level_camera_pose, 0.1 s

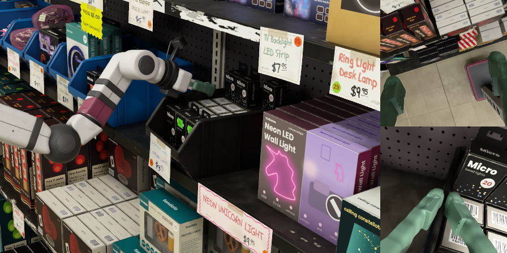R 52 466 1479, 75 41 51, 56 1 -83, 3. L -630 354 1728, 38 90 22, 51 -1 -86, 100. Camera 612, 1 36 93, 100 -2 0
R513617620575541551556501417003 L342588682538590522551499414100

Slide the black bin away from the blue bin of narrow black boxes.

R513618622576539552556501417000 L343588682538590522551499414100
